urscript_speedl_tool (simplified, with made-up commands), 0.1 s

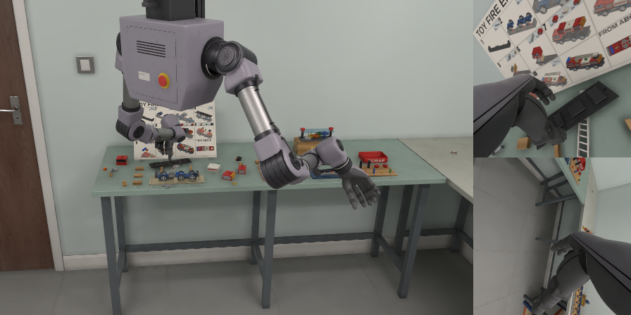R 436 742 1370, 34 76 -55, 57 30 76, 96, tips 15 -12 123, 26 105 124, 5 106 125, -16 106 122, -40 102 103. L -321 874 2082, -2 100 -2, 44 -1 -90, 59, tips 15 -10 124, 24 -84 125, 5 -84 125, -11 -39 66, -27 -38 60. Base. Camera 934, 1 39 92, 100 -2 0

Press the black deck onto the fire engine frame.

right: speedl(in_tool([0.000, 0.000, 0.000, 0.00, 0.00, 0.00]), a=5)
right: rq_move(0)
right: set_thumb([0.000, 0.000, 0.000])
right: set_index([0.000, 0.000, 0.000])
right: set_middle([0.000, 0.000, 0.000])
right: set_ring([0.000, 0.000, 0.000])
right: set_little([0.000, 0.000, 0.000])
left: speedl(in_tool([0.003, -0.002, 0.035, 0.00, 0.01, -0.03]), a=5)
left: rq_move(97)
left: set_thumb([0.000, 0.000, 0.000])
left: set_index([0.000, 0.000, 0.000])
left: set_middle([0.000, 0.000, 0.000])
left: set_ring([0.000, 0.000, 0.000])
left: set_little([0.000, 0.000, 0.000])
set_base([0.000, 0.000, 0.00])
